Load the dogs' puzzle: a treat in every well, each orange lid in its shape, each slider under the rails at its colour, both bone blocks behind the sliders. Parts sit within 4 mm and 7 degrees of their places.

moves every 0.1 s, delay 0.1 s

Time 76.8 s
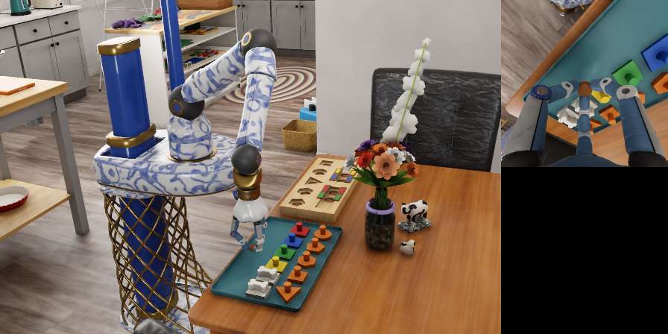C524 R490702575501600499600499490020t500482646i516509646m485508646e502579630

R530500561501493501500
R531500562501492500500e505486543
R530500561501492500500e504489544
R530500561501492500500e502491544
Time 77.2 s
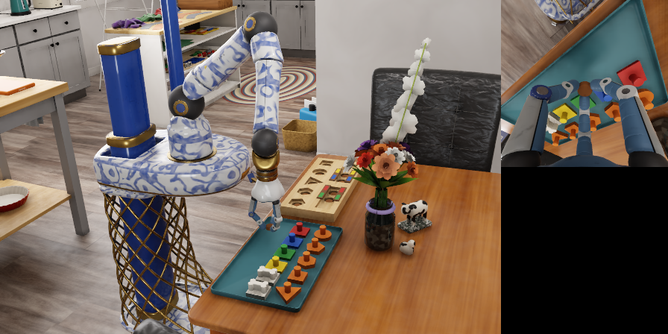C524 R504701604500600499600500502020t500482646i516509646m485508646e504571652

R530500562501492500500
R530499561500492500500
R531500562500491500500
R530500561501491500500e497500545
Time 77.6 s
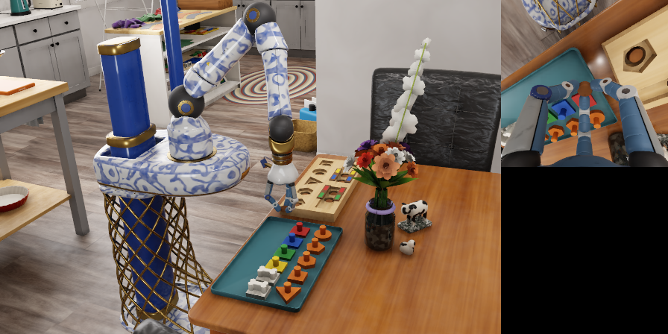C524 R517701630500600499599500514020t500482646i516509646m485508646e502568671

R530500560501492500500e496503546
R530500561501492500500e494505545
R531500562501492500500e493506543
R531499561501492500500e492509541
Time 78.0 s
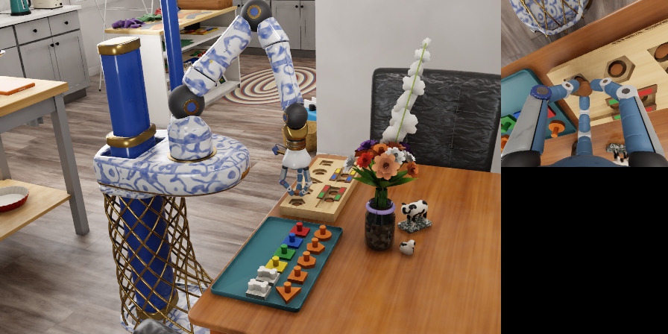C524 R527702652500600499597500524020t500482646i516509646m485508646e500569686

R531499561501492500500e492511539
R530500560500493499500e492513536
R531500561500493499500e493515534
R530500561501493499500e494518532
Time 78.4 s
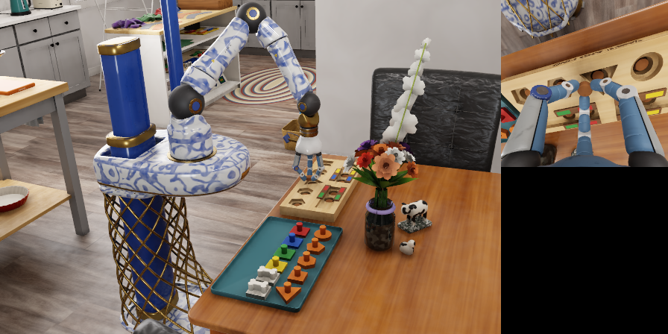C524 R541701681500600499593501536020t500482646i516509646m485508646e495576707

R530501560501493500500m503499500
R530502560501494500500
R529504556501495499500
R522506543501496499500
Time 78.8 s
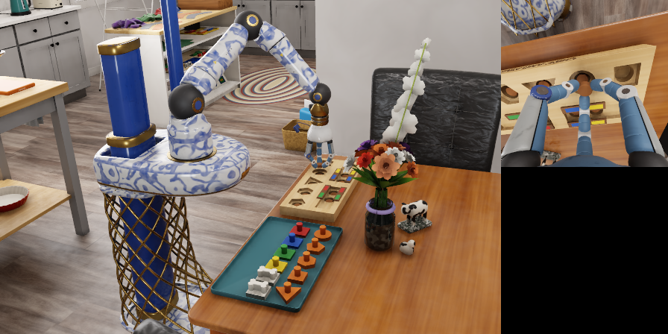C524 R553702707499600499589501545020t500482646i516509646m485509647e494585718

R515508528501497499500e503518511
R508505513
Ri498499499m502499498
hold
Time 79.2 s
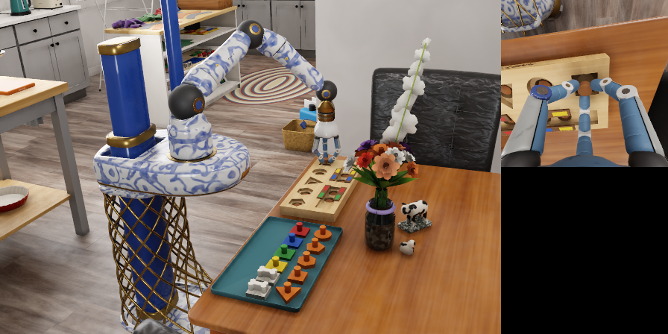C524 R558705717500600499588500548020t500482646i517509646m485509647e495590721

hold
R500500500
Rm503499499
R500501500t500501499i499499499m501499499
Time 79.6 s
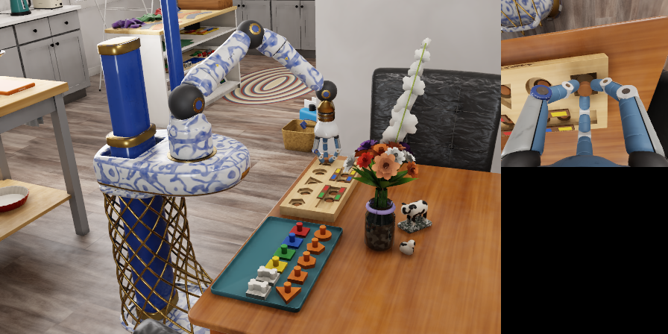C524 R558704717500600500588500548020t500482646i517510646m485509646e495590721

R500504499t500499500i500499500m500499500
R501505499i501500500m499500500
Rt500498500i502501500m498501500
Rt500498500i502502500m498502500
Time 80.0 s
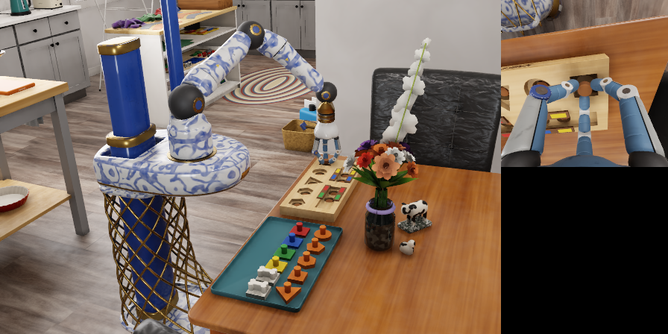C524 R559706717500600500588500548022t500481646i517510646m485509646e496591721

R500499500t500497500i503502500m497502500
Rt500494500i504503500m494503500
R500499500m495503500
hold
